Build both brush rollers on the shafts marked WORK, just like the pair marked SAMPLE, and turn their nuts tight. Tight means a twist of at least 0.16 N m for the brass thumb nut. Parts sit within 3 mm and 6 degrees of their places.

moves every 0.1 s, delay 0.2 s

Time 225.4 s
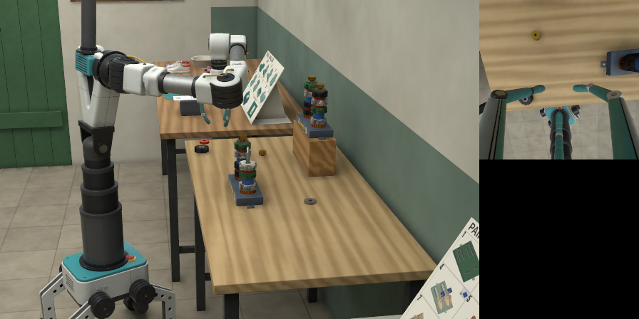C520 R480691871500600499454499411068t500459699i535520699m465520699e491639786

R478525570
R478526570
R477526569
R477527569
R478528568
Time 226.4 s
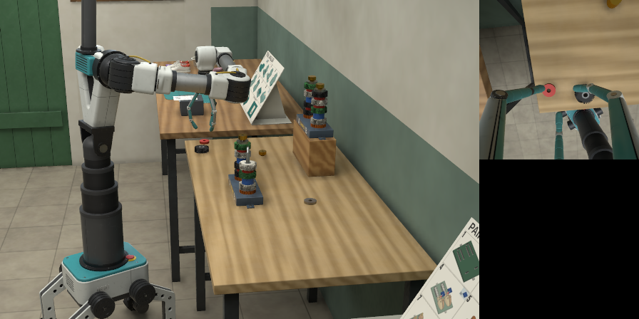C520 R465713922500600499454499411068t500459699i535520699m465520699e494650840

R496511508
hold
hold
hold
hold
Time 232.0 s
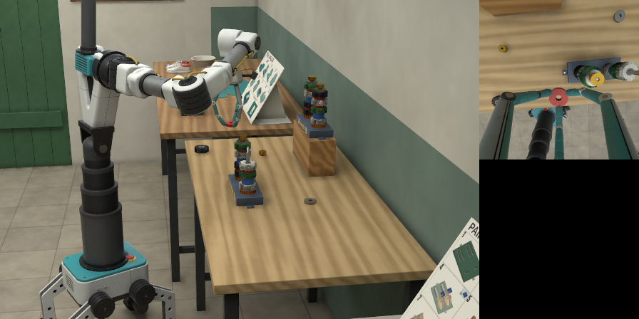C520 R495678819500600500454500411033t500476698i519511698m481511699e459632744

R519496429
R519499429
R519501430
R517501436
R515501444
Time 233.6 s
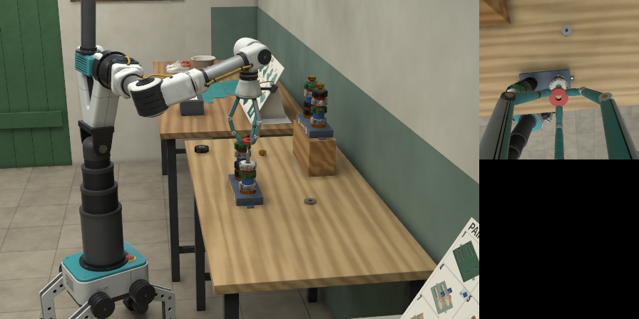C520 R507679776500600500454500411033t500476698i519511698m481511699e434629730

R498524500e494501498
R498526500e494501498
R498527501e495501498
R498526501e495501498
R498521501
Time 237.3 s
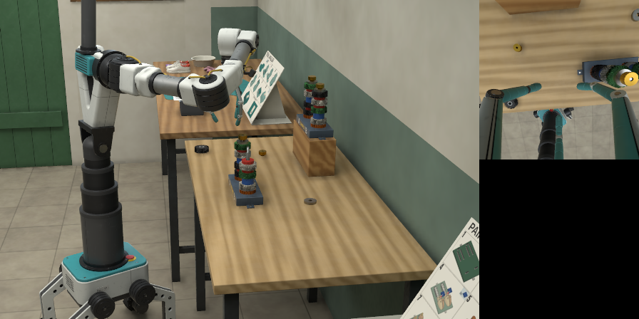C520 R489683850500600499454499411085t500451699i543525700m458524699e482635768

R466534560
R465536559
R465536559
R465537558
R466538557e512521559
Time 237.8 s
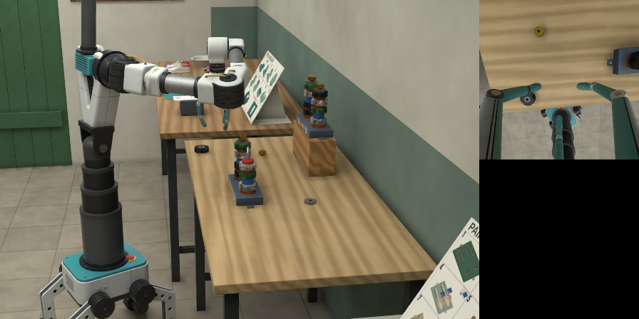C520 R476698876500600499454499411085t500451699i543525700m458524699e493641792

R467539553e508521556
R472537546
R477534537
R484528524
R490520514
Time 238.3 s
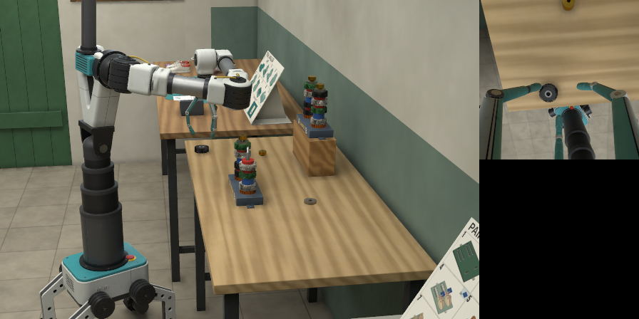C520 R465711895500600499454499411085t500451699i543525700m458524699e496649815

R495512506
hold
hold
hold
hold
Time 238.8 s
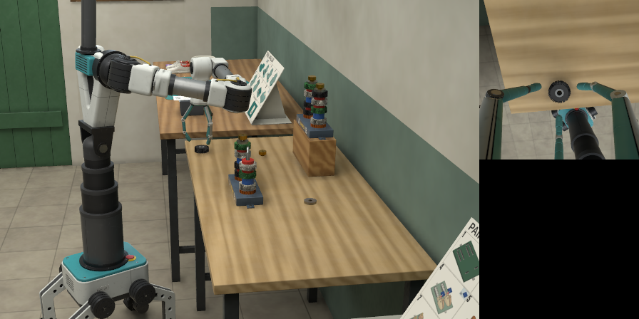C520 R462718900500600500454500411085t500451699i543525700m458524699e496652818

R498505501t500503501i498499500m503499501
R498511501t500505501i496498500m504498501
R499519501t500505500i496498500m504498500
R499522500t500505500i496497500m504497500
R499520500t500504500i496497500m504498500
R499515500t500504499i495497499m505497499
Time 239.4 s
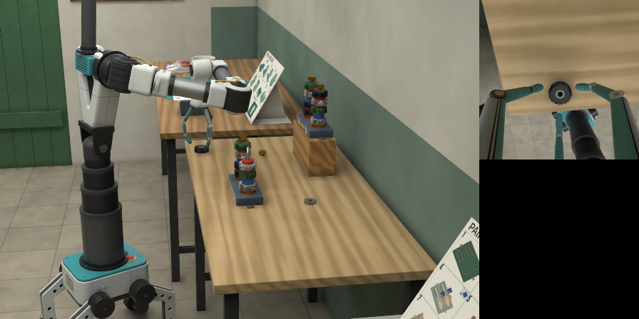C520 R462722900500600500454500411076t500456700i539523700m462522700e495655818

Rt500510498i487493498m513493498
Rt500499500i499500500m499500500
Rt500497501m496502501
Rt500495501i506503501m494504501
Ri502501500m498501500
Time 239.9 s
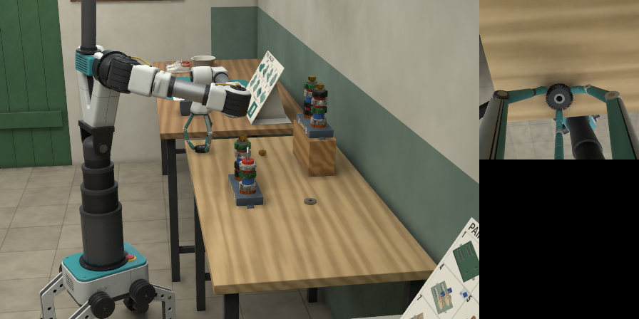C520 R462727900500600500454500411061t500462699i531518699m469518699e495657818

hold
Rt500503500i497499500m503498500
R499500500t500508500i493496500m508496500
Rt500502500i497498500m503498500
Rt500509499i489493498m511494498
Rt500504500i497498500m503498500
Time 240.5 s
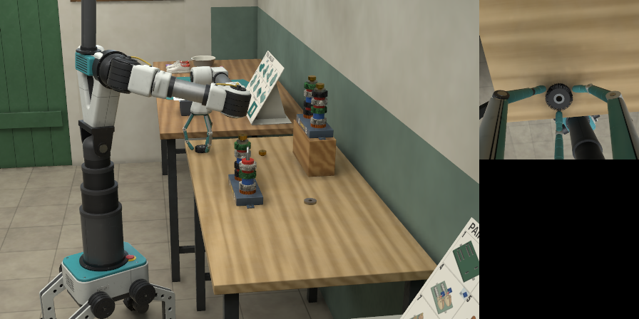C520 R462727900500600500454500411057t500465700i530518699m470517700e495657817

Rt500501500i499500500m501500500
R498498501t500507499i490495498m510494498
R498493501t500515496i480489494m520488494
R499486500t500520495i475485492m525485492
R502475495
R506466487t500518495
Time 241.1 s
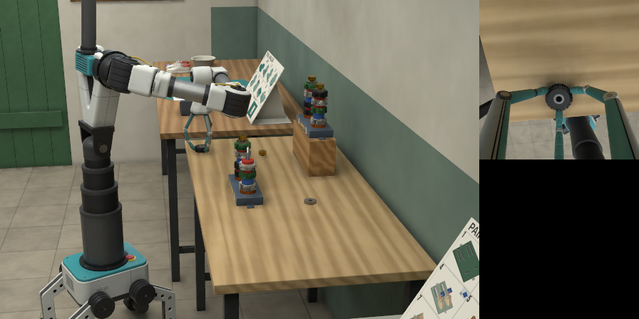C520 R462726900500600500454500411050t500468699i527516699m473516699e495656818

R513459475
R519454465m525485492
R524454455
R527454450
R529457447
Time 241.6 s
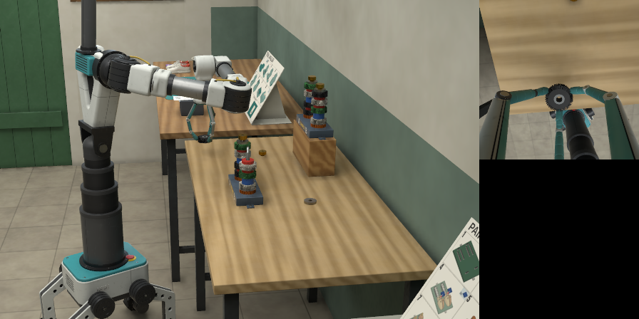C520 R469710888500600500454500411050t500469698i527516699m473516699e495648806

R530457446e484475436
R530458445e480476438
R530459445
R529460444
R528462443
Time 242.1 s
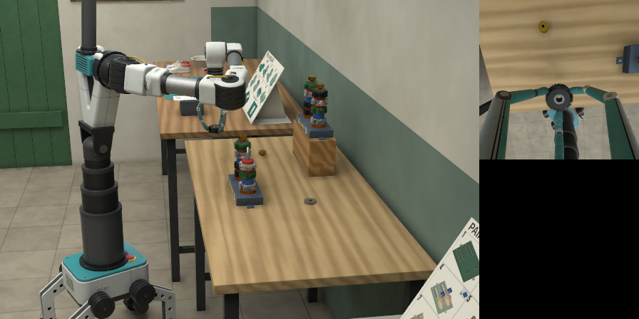C520 R480695869500600501454501411050t500469698i527516699m473516699e489639782

R527465440
R526469438
R524473435
R523476434
R521480432
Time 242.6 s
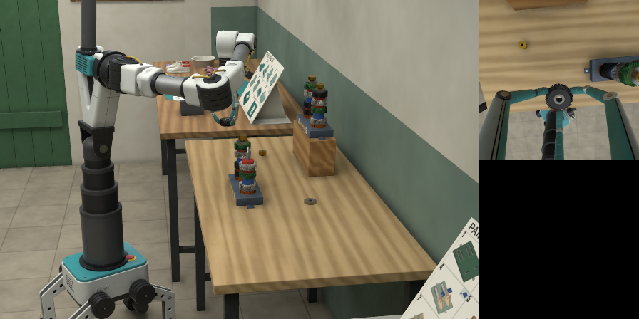C520 R492681843500600501454501411050t500469698i527516699m473516699e477634761

R519484431
R518489429
R516492428
R514496427
R513498426t500517496m525486491e450496468
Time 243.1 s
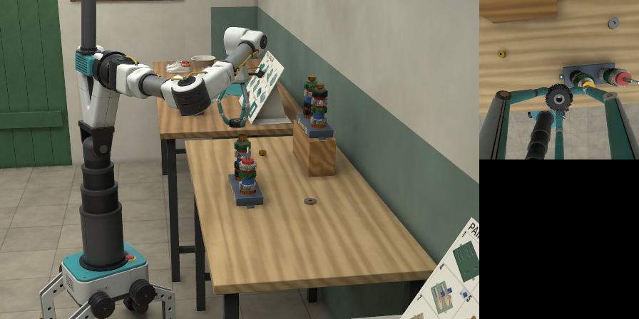C520 R500676815500600501454500411050t500469698i527516699m473516699e459632744

R512499426e452498472
R512499427
R510500433
R509500441
R506500455i474486492m524486492e475493490
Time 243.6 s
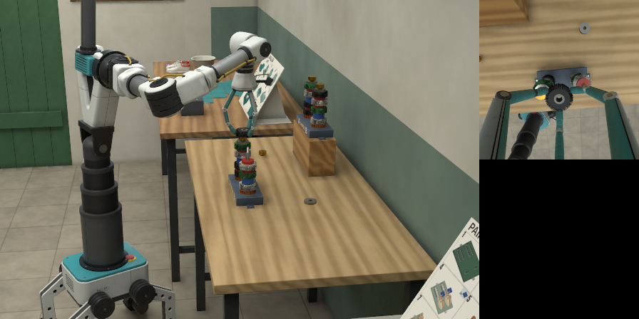C520 R505677789500600501454500411050t500468698i528516699m474516699e441630733

R504499469e483491494
R502498483
hold
R499498498
hold
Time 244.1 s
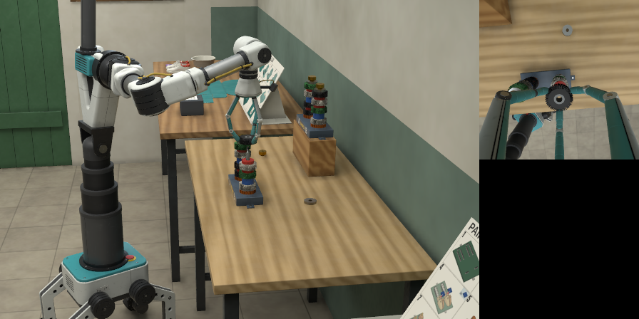C520 R507677776500600500454500411050t500468698i527516699m474516699e434628731

hold
hold
R498503501
R497508501
R497514501
R498518501
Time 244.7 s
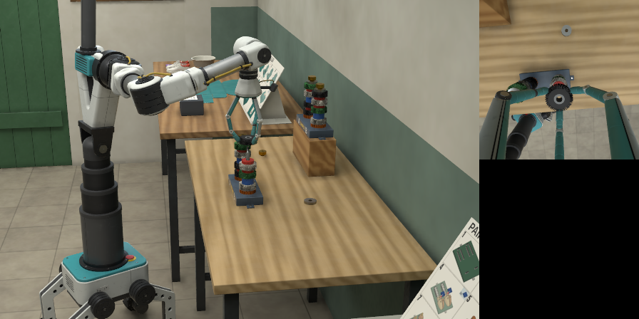C520 R507678776500600500454500411050t500468698i527516699m474516699e434628731

R498521501
R499522500
R499522500
R498522500
R498517501
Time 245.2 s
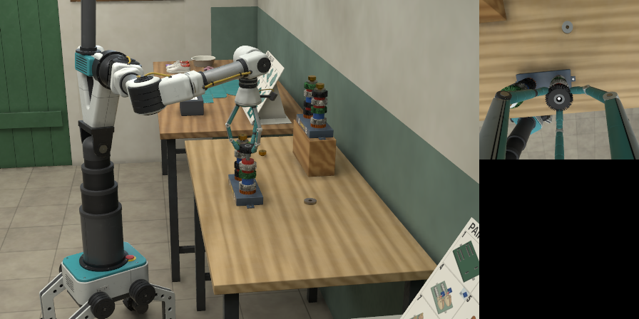C520 R507686776500600500454500411050t500468698i527516699m474516699e432627730

R498512501
R499506501
hold
R499500500
hold
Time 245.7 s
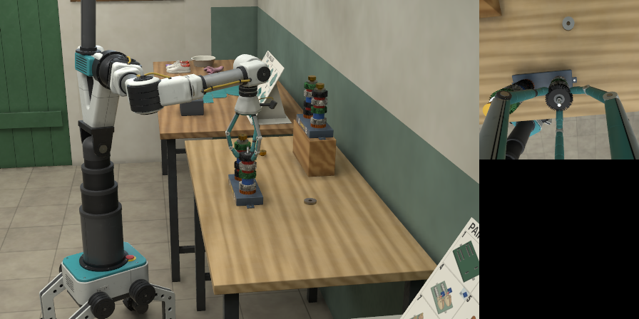C520 R507692777500600500454500411050t500468698i527516699m473516699e431627730

Ri474487492m524485492
hold
Rt500512498i480490495m519489495
Rt500504500i493496499m507496499
R498497501t500499500i501500500m500501500
Ri501500500m499501500
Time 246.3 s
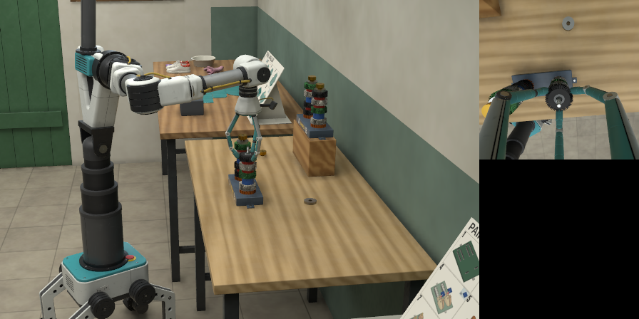C520 R507692776500600500454500411051t500468699i527516699m473516699e431627730

R499496501t500499500i502501500m499501500
R499491500t500498500m499501500
R499483500t500494500i505503500m495503500
R501472500t500493500i506503500m494503500e506502502
R505462500m495502500e512504504
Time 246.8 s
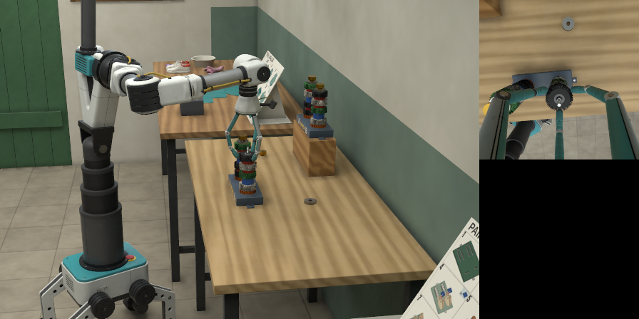C520 R507690776500600500454500411057t500465699i530518699m471518699e431627730

R517462499m497501500
R528468498
R538483496
R544497495
R549513495
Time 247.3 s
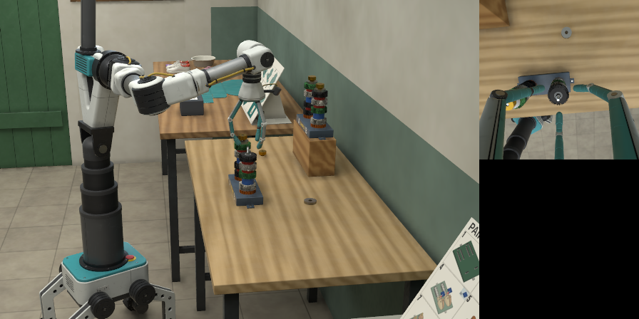C520 R513678776500600500454500411069t500459699i535520699m465521699e439628733

R552525494
R554536494
R554544494
R553549494
R551553494
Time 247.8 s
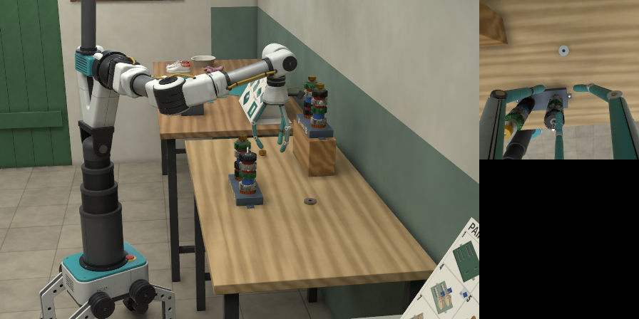C520 R533685773499600500454500411069t500459699i535520699m464521699e454631740

R548554495
R544555495
R537550496
R529544496
R518533498
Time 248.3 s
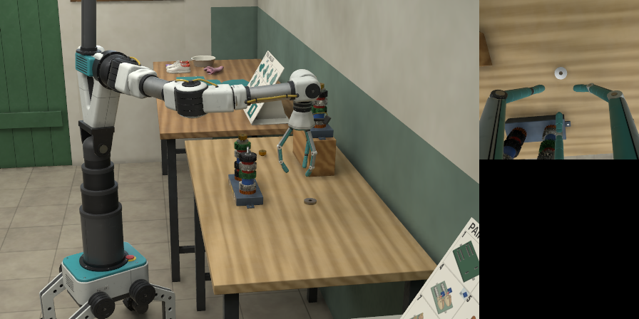C520 R553707771499600500454500411069t500459699i535520699m464521699e467637751

R510523499
R503512500
R500505500
hold
hold
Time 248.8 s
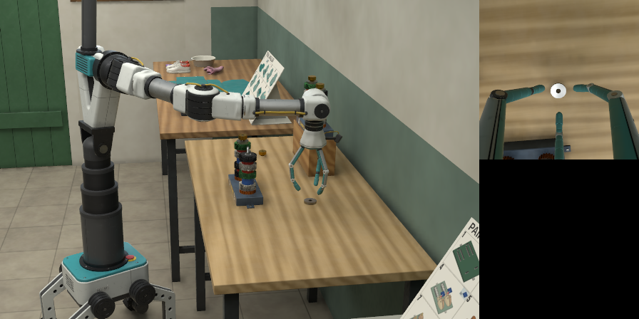C520 R560718770500600500454500411069t500459699i535520699m464521699e471640755

hold
hold
hold
hold
R498497501
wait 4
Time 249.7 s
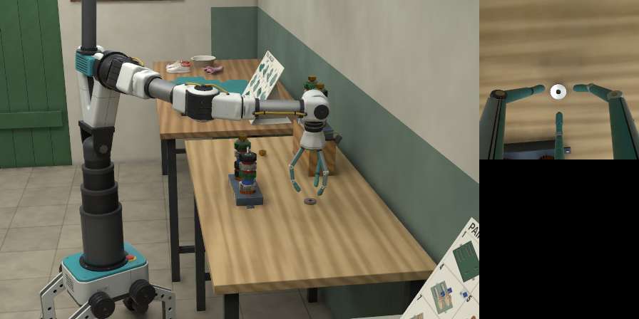C520 R560718770500600500454500411069t500459699i535520699m464521699e470640754

R498502501t500504500i496498500m504497500
R498507502
R497515503t500504500i496498500m504497500
R497521503t500504500i496498500m504498500
R497523502t500504500i496498500m504498500
R498521501t500501500i499499500m502499500e505504506
R498516501t500506499i492495498m508495498
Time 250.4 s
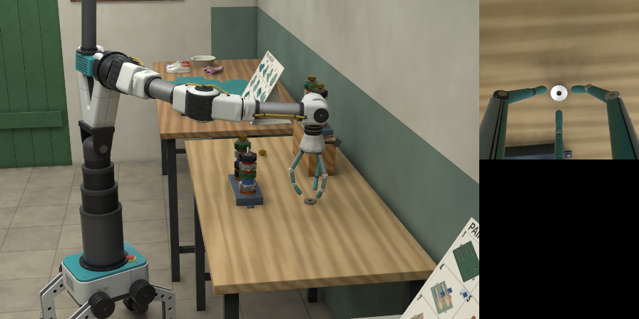C520 R559723771500600500454500411057t500465699i530518699m470517699e471641755

R498509501t500501500i499499500m501500500
R498504501t500504500i495497499m505497499
Rt500498501i503502501m497502501
Rt500499501m497502501
Rt500498501
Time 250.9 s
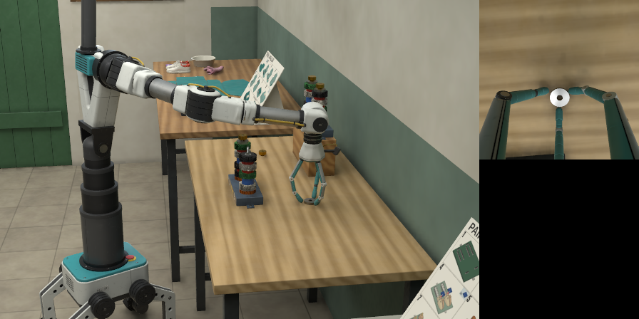C520 R559729771500600500454500411045t500470699i525514698m475514699e471641755

Ri502501501m496502501
Rt500498500m496502501
Rt500502500i499499500m501499500
Rt500505500i496498500m504498500
hold
Rt500505500i496498500m504498500
Rt500505500i496497500m504498500
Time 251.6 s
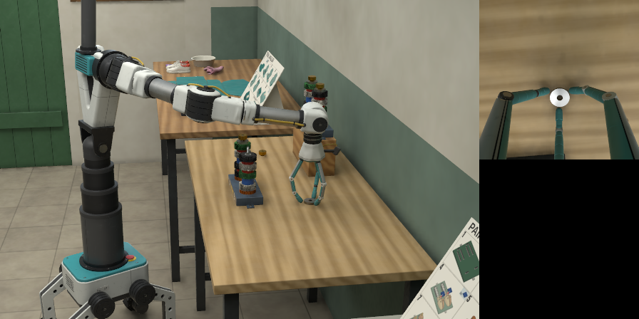C520 R559729771500600500454500411044t500472700i525514699m475514699e471641755

Rt500505500m504498500
Ri496497500m504498500
Rt500506498i492495498m508495498
Rt500514495i482490494m517490494
Rt500520493i475486490m524486490
Rt500518494i476486491m524486491
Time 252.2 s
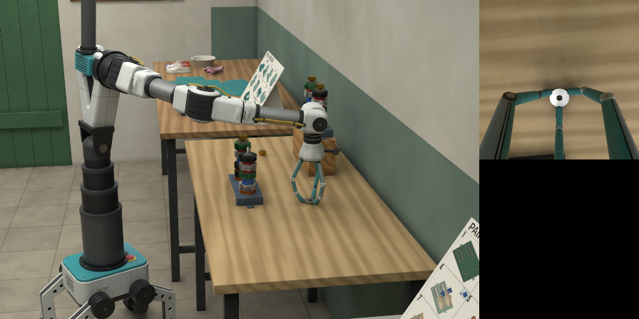C520 R559729771500600500454500411036t500478699i522513699m479513699e471641755

R498493500
R497485500m523486492
R493470501i476488492m524485491
R486456502
R475444503
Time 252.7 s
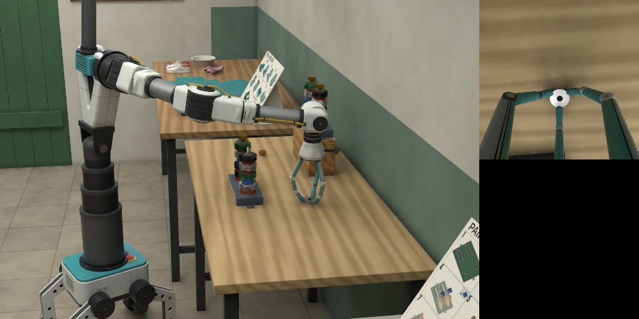C520 R559726771500600500454500411034t500479698i521512699m479513699e470640754

R467438503
R460436504
R456437504
R452439505t500516495i477490492m524485491
R449441506
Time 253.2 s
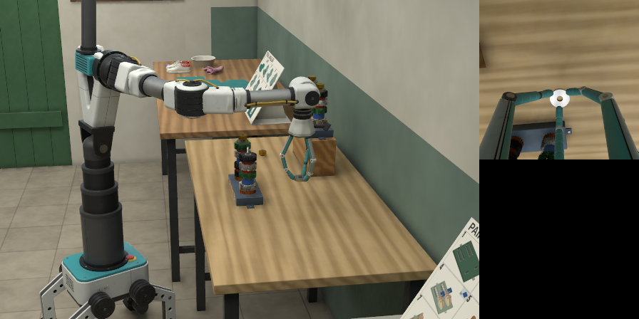C520 R547704772501600500454500411033t500479698i521511699m479513699e461634745

R446446506
R445452506e469493481
R444460506
R444468506i476491492
R446477506
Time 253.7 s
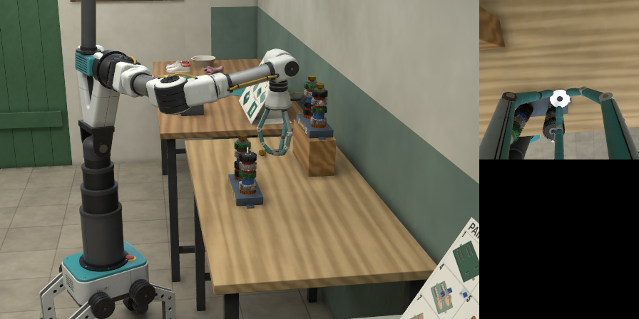C520 R525682775501600500454500411033t500479698i520512699m478513699e447629737

R449485506
R458492505
R469496504501501501500
R481499502
hold
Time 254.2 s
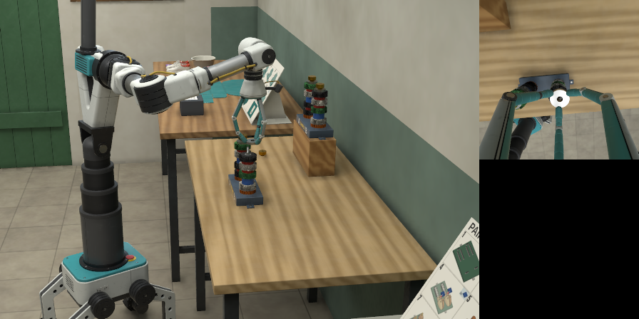C520 R509678776501600500454500411033t500480698i519513699m477512699e435627731

R496499501500500501500
Rt500515496m526487490
hold
hold
R499502501
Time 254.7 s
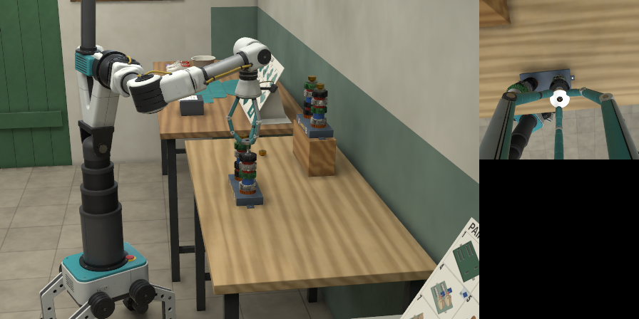C520 R507678777500600500453500412033t500480698i520513699m478513699e434627731

R500507501
R500513501
R500517501e498503499
R499518500e496504498
R498517500
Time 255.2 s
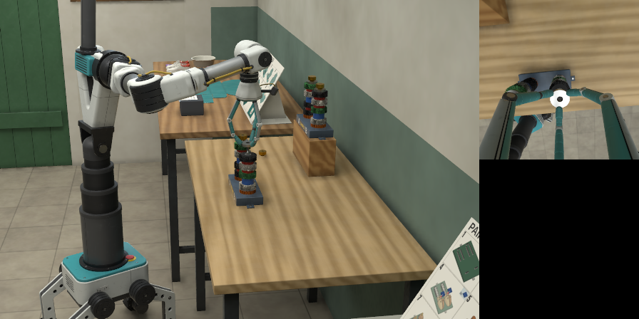C520 R508682777500600500453500412033t500480698i520513699m478513699e433627731

R498514501
R498510501
hold
hold
Rt499514496m527487490
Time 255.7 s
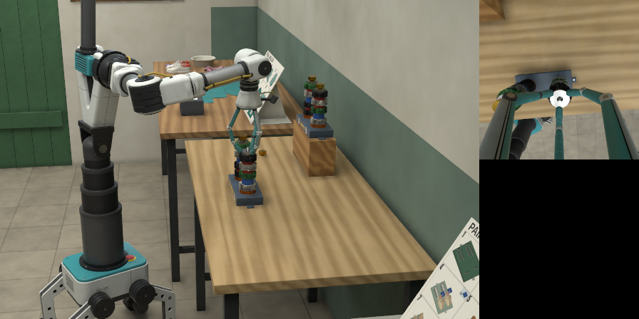C520 R508687777500600500453500412033t500480698i520513699m478513699e433627730

hold
hold
Rt500507499i488495497m514493496
R499497500t500500501i499500500m500499500
Rt500499500i501501500m499500500
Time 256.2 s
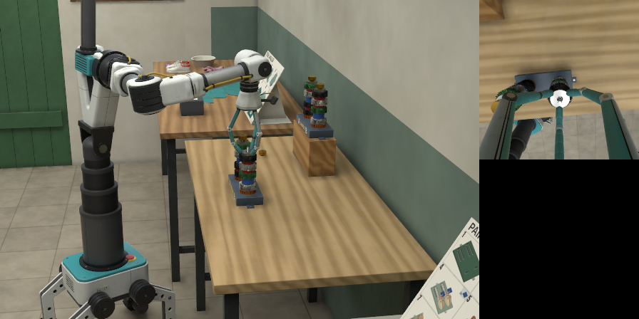C520 R508688777500600500453500412034t500479698i520513699m478513699e433627730

R499496500t500499499i501501500m499501500
R499491501t500498499i501501500m499501500
R499484502t500498500i502501500m498501500
R503476507t500490501i508504500m493504500
R508471514500499500500t500490501m495503500
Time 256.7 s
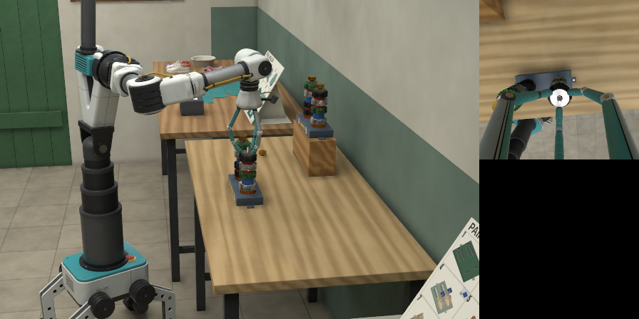C520 R508686777500600500453500412040t500476698i522514699m475515700e433627730

R515472525500497500500t500492501i506502500
R521478536500494500500
R524488545500489500500t500498500
R524497552500485500500
R521505558500480500500
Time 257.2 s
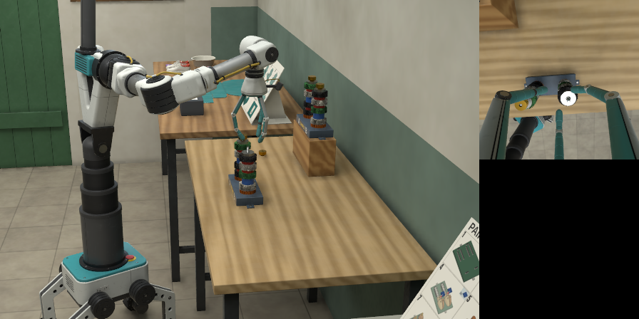C520 R514677786500600500458500409057t500465700i530518699m470517700e445629735

R517511564500477499500
R512517568500475499500
R509520570500474499500
R505523571500473499500
R503525571500473500500
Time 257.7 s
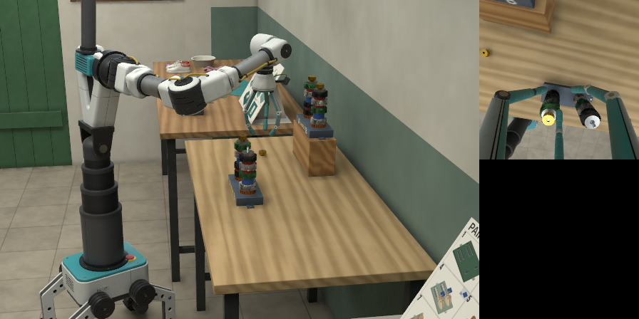C520 R521681811500600500487500401057t500465699i530517699m470517700e464633748

R501526571500473500500e536512539
R500527571501473500500
R500527570501473499500
R499527570501473499500
R499527570501473499500
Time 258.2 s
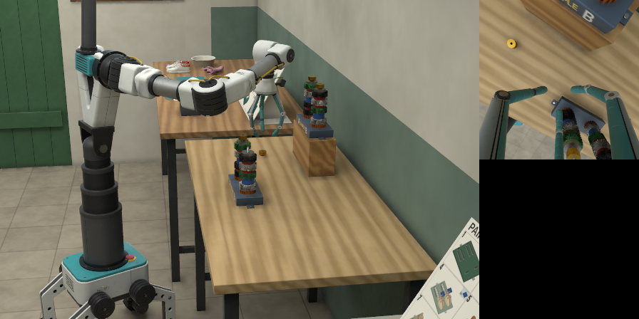C520 R523692838500600500524500403057t500465699i530517699m470517700e479638764

R499527570500473500500
R499528570500473500500
R499529569500474500500
R499529568501477499500
R499530564501481499500
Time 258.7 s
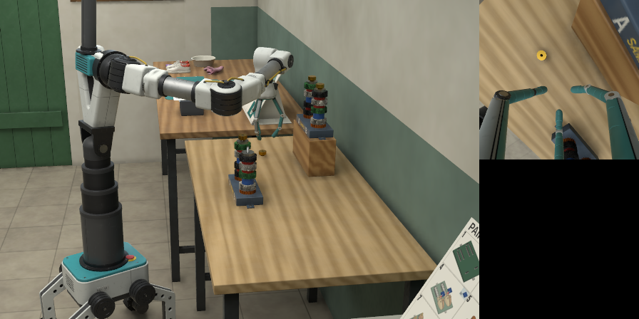C520 R523703866499600499557500418057t500465699i530517699m470517700e490644785

R499530556501487499500
R499528545501492499500
R498523530
R498518518
R498511508
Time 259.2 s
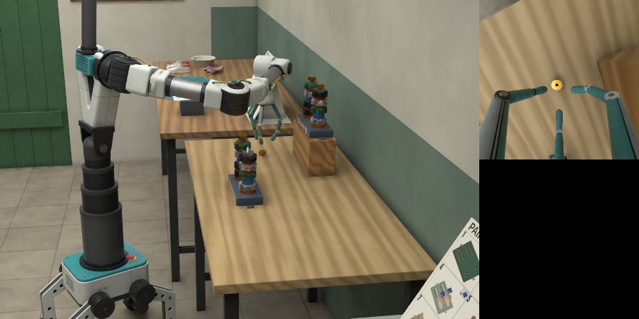C520 R524716887500600500571500430057t500465699i530517699m470517700e494650803

hold
R499501501500500500500
hold
hold
hold
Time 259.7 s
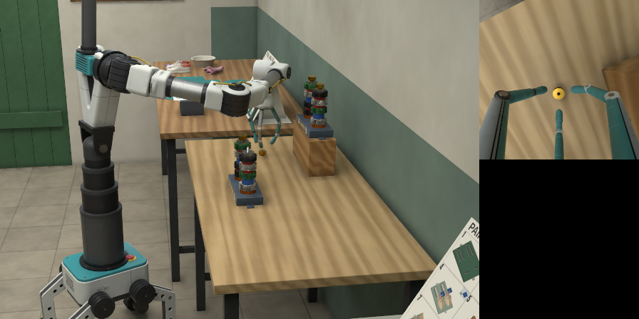C520 R524718889500600500571500430057t500465699i530517699m470517700e494651804

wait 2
R498504500t500505500i496498500m505497500
R498511500
R498519499t500505500i496498500m505497500
R498523499t500505500i496498500m503498500
R498521499t500500501i500500501m501499500
R498515500t500505499i493496499m508496498
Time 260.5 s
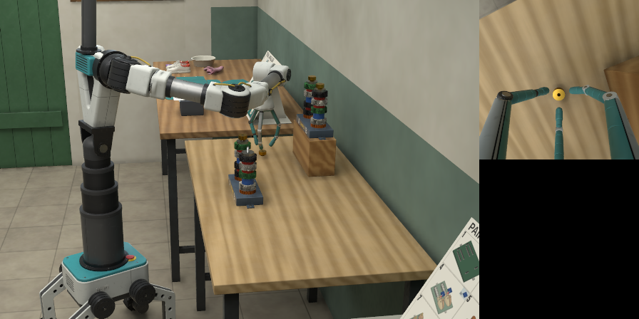C520 R523723888500600500571500430044t500472699i525515699m476514700e494653804

R498508500t500502500i498499500m501500500
Rt500506499i494496499m505497499
Rt500499501i501501501m497501501
Rt500498500
hold
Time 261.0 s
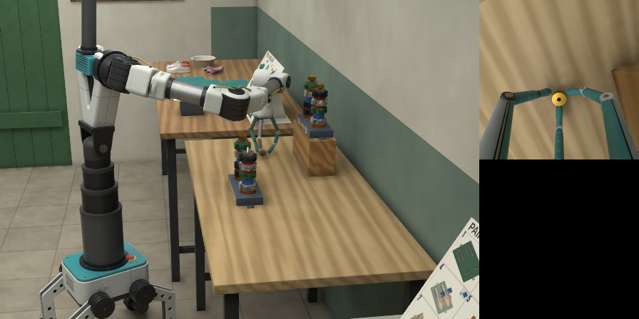C520 R523727888500600500571500430034t500476699i520512699m481511699e494655804

Ri501500500
hold
hold
R499499500
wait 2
Rt500505500i495497500m505498500
Rt500511500
Rt500505500i495497500m505497500
Rt500504500i495497500m504497500
